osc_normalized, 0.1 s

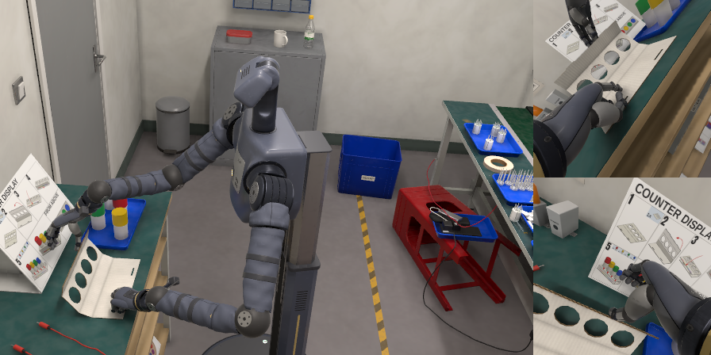R 658 -60 123, 8 20 -98, 97 -24 4, 61, tips 15 9 125, 21 85 125, 4 86 125, -13 86 122, -28 88 109. L 482 122 -10, 21 -21 -95, -67 68 -30, 0, tips 33 -78 95, 29 -112 121, 5 -40 64, -10 -38 59, -22 -37 54. Base. Camera 428 1483 1342, -22 -82 -53, -97 22 7

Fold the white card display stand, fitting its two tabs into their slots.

[-0.075, 0.014, 0.019, 0.000, 0.000, 0.000, -0.44, 0.000, 0.008, 0.000, 0.000, -0.010, 0.000, 0.000, -0.011, 0.000, 0.000, -0.010, 0.000, 0.000, 0.008, 0.000, 0.000, 0.000, 0.000, 0.000, 0.000, 0.000, 1.00, 0.000, 0.000, 0.000, 0.000, 0.000, 0.000, 0.000, 0.000, 0.000, 0.000, 0.000, 0.000, 0.000, 0.000, 0.000, 0.000, 0.000, 0.000]
